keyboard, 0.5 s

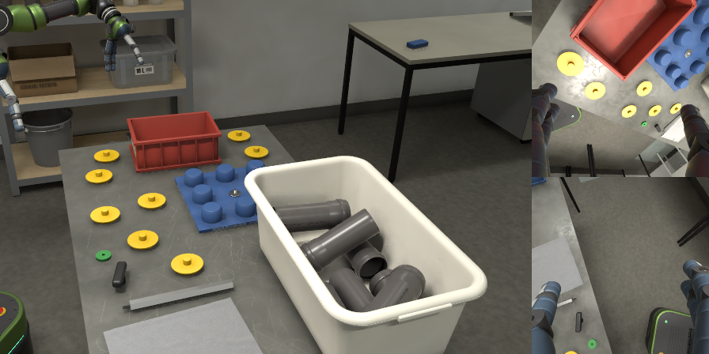R -542 522 1072, 0 82 -58, -100 -5 -8, 126, tips 0 -75 146, 12 74 147, -12 74 147. L -442 694 1909, 21 92 -33, 80 -35 -48, 126, tips 0 75 145, 12 -74 147, -12 -74 147. Base. Camera 1038, 2 50 86, 100 -4 0

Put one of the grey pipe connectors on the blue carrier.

B 75 -33 4.1
